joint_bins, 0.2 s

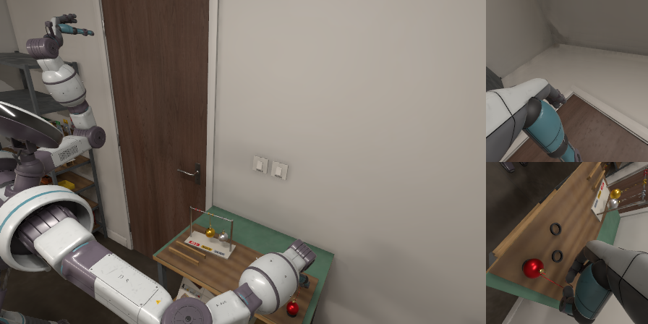R joints 39 79 -16 77 96 -63 -109, 649 -785 117, 44 -45 -78, 17 89 -42, 0, tips 24 42 133, 27 70 135, 9 55 82. L joints 109 21 5 115 -9 -91 67, 591 453 986, 99 -5 12, 0 -92 -40, 119, tips 21 14 152, 30 -130 154, 6 -130 154. Torso joints 479. Base. Camera -164 -983 1016, 76 48 -43, 56 -82 7

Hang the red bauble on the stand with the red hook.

97 161 121 148 158 183 131 0 128 128 128 128 128 128 128 128 128 129 128 128 127 128 128 128 255 128 128 128 128 128 128 128 128 128 127 128 128 128
